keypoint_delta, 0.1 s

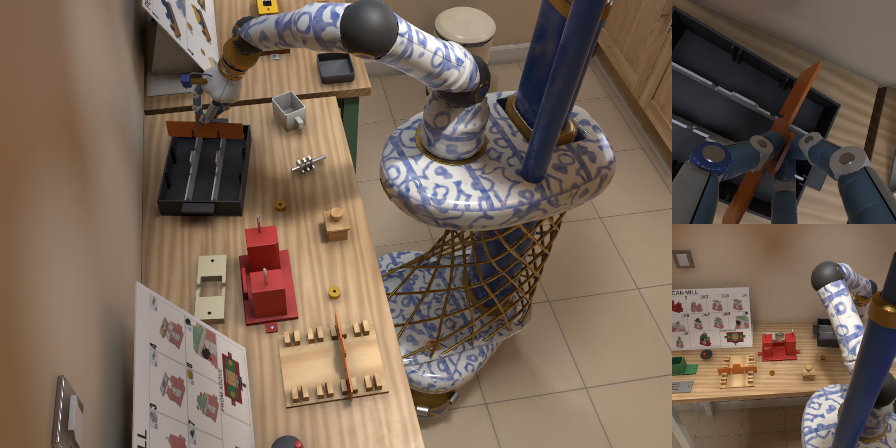R -287 1039 1160, -50 87 1, 0 -1 100, 0, tips 0 -9 146, 4 4 146, -6 4 146. Base. Camera 1183, 1 77 63, 100 -1 0

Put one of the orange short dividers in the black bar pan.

R495509494508506475506501541t500526483i471481472m529482472 B500500500
